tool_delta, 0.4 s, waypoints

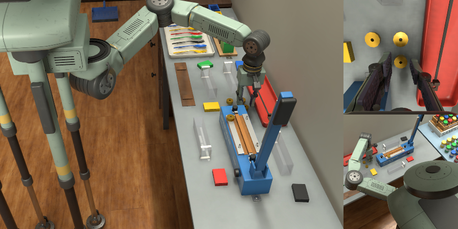R 276 886 1091, 0 100 0, 99 0 10, 33. Base. Camera 921, 0 66 76, 100 -1 0

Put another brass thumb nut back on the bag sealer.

R500500512500500500500 B500500500
